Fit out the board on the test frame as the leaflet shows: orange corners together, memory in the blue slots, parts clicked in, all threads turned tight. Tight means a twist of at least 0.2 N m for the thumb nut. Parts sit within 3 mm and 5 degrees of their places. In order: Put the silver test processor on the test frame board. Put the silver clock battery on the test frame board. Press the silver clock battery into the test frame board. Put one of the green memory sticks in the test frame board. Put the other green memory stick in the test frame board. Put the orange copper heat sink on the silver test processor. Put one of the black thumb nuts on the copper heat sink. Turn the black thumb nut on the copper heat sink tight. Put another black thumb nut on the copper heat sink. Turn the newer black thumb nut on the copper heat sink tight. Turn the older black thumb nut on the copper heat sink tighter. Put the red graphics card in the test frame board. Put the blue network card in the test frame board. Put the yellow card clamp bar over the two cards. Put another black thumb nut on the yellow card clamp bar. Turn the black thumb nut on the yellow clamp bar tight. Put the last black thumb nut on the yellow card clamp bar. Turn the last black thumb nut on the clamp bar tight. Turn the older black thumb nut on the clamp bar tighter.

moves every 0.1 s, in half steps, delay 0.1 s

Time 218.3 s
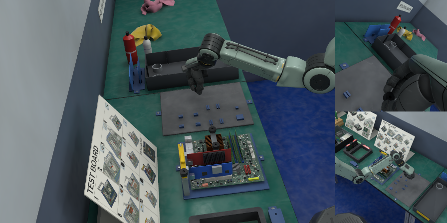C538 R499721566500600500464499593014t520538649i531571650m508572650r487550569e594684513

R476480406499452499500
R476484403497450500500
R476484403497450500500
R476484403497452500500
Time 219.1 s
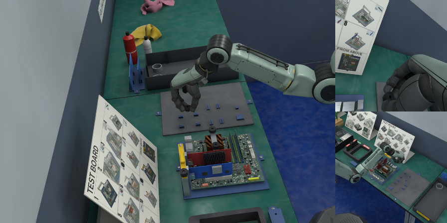C538 R489712525501600500411501545014t520538649i531571650m508572650r487551567e597686503

R476488403497450500500
R478502410497454500500
R479522420497460500500
R484536441497470500500
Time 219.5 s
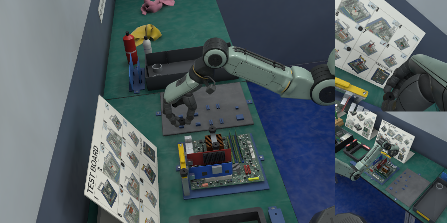C538 R484710504502600501401502510014t520538649i531571650m508572650r487551567e593685500

R492542468497484500500
R498534487499494501500t500515496m500491496r499501500
R500516497499498501500
hold
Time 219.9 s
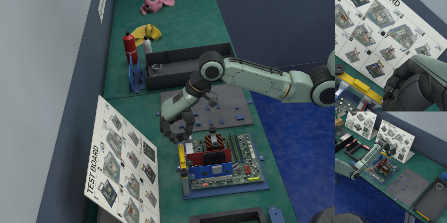C538 R482718496502600500400502495014t520538649i531571650m508571650r487551567e593685498

hold
R499502499
R499504499500500503500
R500506500
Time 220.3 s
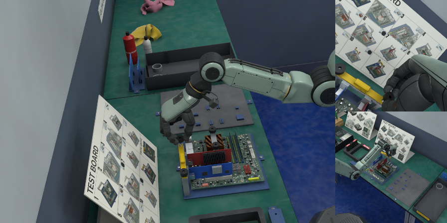C538 R482718495502600500400502495014t519538649i530571650m508571650r486552567e593685498

R500508500
R500508500
R500508500
R500506500
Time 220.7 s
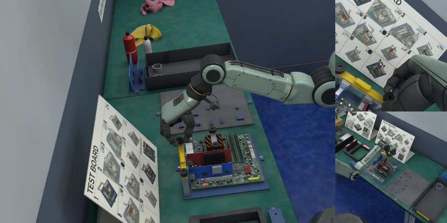C538 R482720495501600500400501495014t519538649i531571650m508571650r486552567e594685498

R500504500
R501506499
R501508499
R500508500
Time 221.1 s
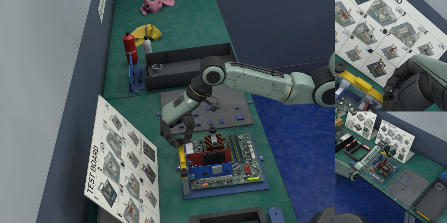C538 R482721495501600500400501495014t519538649i530571650m508571650r486552567e595685498

R500506500
R500504500
Ri499495498
hold
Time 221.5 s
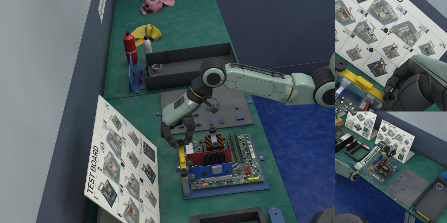C538 R482722495500600500400500495016t519536649i531571650m508572650r486552567e595685498

hold
Rt500508498i500497499m500496498
Rt499500500i500500501m500499500
R500502500t500499500i500501500m500501500
hold
Rt500499500i500501500m500501500
Ri500502500m500502500
Rt500495500i500506500m500506500r500500501
Rt500494500i499510500m500509500r500498505
Rt501496500i500507500r501497508
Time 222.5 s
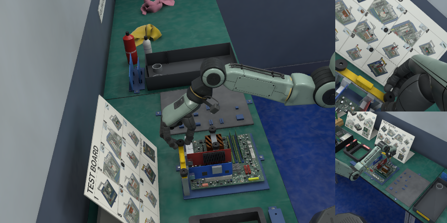C538 R482723495501600500400501495024t519533649i531575650m508576650r486552568e595686498

Rt501500500m500503500r501497508
Rr501499506
Rr500500504
R491498492m500499500r500500503
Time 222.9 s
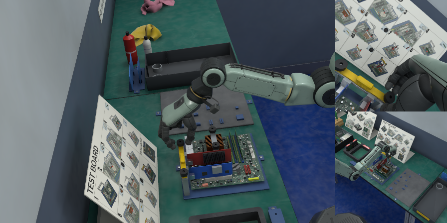C538 R482723495501600500400501495031t520531649i531581650m508581650r487548577e595686498

R477496475
R465496473
R459498486t500503499
R461500504t499505499
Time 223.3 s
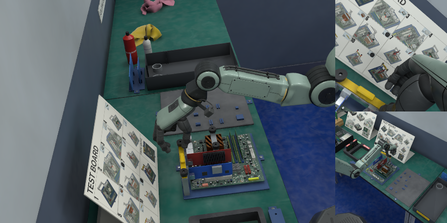C538 R477722491501600500400501495034t521527650i531581650m508580650r487548579e591683497

R468498525500500503500t498507498
R483498539
R506502544t494502499
R524502536
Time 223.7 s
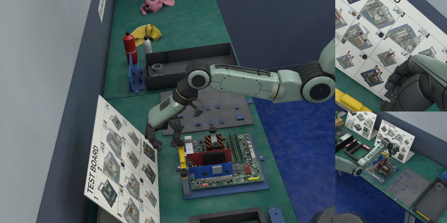C538 R471722496500600500400500495025t523537647i531581650m508580650r487548579e585680498

R537502519t495496501
R541504497t497493502
R535504478t500492502
R519504465t502491502
